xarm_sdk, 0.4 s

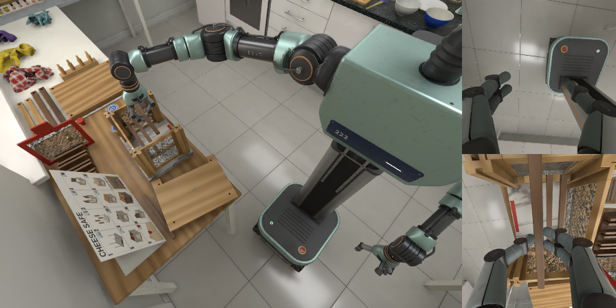R 383 -719 1035, 4 -1 -100, 99 -13 4, 11, tips 0 -14 145, 12 14 146, -12 13 146. L 112 289 711, 0 0 -100, 0 -100 0, 90, tips 0 54 145, 12 -53 147, -12 -53 147. Base. Camera 566 -41 1734, -36 -36 -86, -69 72 -2
right.set_servo_cartesian([383.2, -719.0, 1035.0, 177.9, 0.2, 82.7])
right.set_gripper_position(73)
right.move_thumb(0.0, -14.5, 145.0)
right.move_index(11.5, 13.6, 146.1)
right.move_middle(-11.5, 13.3, 146.2)
left.set_servo_cartesian([111.6, 288.7, 711.2, -179.8, 0.0, 0.1])
left.set_gripper_position(607)
left.move_thumb(0.0, 54.2, 145.3)
left.move_index(11.5, -53.0, 147.0)
left.move_middle(-11.5, -53.0, 147.0)
base.move(0.0, 0.0, 0.0)

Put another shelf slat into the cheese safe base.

right.set_servo_cartesian([383.3, -718.0, 1009.4, 177.3, 0.4, 83.1])
right.set_gripper_position(0)
right.move_thumb(0.0, -6.5, 141.9)
right.move_index(11.5, 7.1, 143.9)
right.move_middle(-11.5, 6.8, 143.9)
left.set_servo_cartesian([111.4, 288.6, 711.3, -179.9, 0.0, 0.1])
left.move_thumb(0.0, 54.1, 146.1)
left.move_index(11.5, -53.3, 146.9)
left.move_middle(-11.5, -53.3, 146.9)
